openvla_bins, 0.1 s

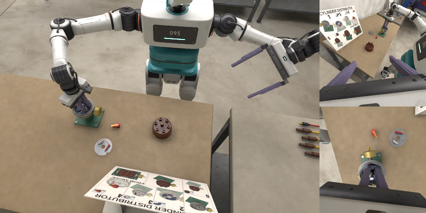R -356 12 918, 1 50 86, -43 78 -45, 18. L 328 -105 747, -76 42 51, -40 -90 14, 128. Camera 903, 0 -50 -86

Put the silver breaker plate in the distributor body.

128 125 123 128 128 128 35 128 128 128 128 128 128 255
